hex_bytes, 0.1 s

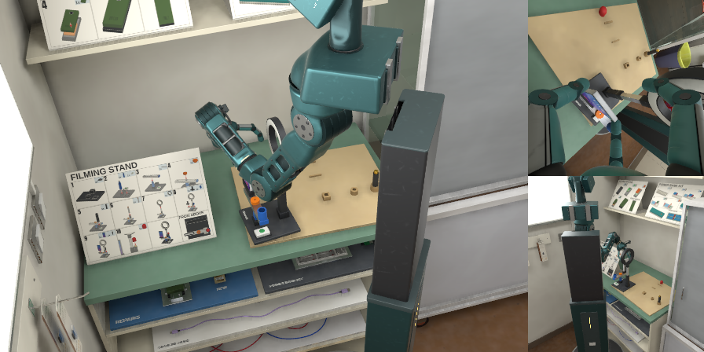R -128 1107 1472, 59 78 22, 66 -31 -68, 89, tips 0 -53 153, 45 26 152, -46 26 152. Base. Camera 1375, -4 64 77, 100 7 0

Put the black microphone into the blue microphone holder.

8D57AA79487E7EA8157C98008408007CD7DA8008337E7800800800800
